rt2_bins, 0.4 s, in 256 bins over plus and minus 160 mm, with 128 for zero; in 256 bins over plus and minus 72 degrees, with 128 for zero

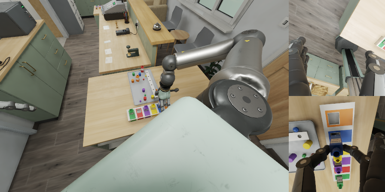R 305 -353 972, -4 2 -100, -91 40 4, 22, tips 0 -22 144, 23 85 142, 0 18 146, -23 81 144. L 492 268 1252, 0 0 -100, 0 -100 0, 126, tips 0 76 145, 23 -74 147, 0 -74 147, -23 -74 147. Base. Head -38 57. Camera 111 -44 1578, 43 -34 -84, -62 -79 0

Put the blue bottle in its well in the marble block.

0 128 129 125 127 128 128 240 128 128 128 128 128 128 128 128 128 128 128 128 127 128 128 128 128 128 0 128 128 128 128 128 128 128 128 128 128 128 128 128 128 128 128 128
